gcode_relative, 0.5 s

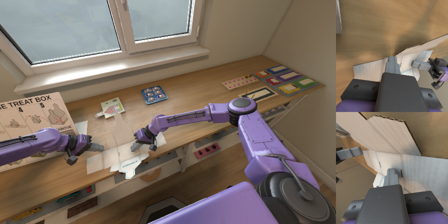R 447 52 15, -6 75 -66, 6 -66 -75, 0. L 490 206 34, 4 -57 -82, 6 -82 57, 0. Base. Head -19 49. Camera 122 -26 622, 62 -21 -75, -33 -95 0

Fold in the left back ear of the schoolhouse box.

T2 G91 G1 X42.3 Y-6.7 Z-10.8 A0.0 B0.0 C0.0 S0.3
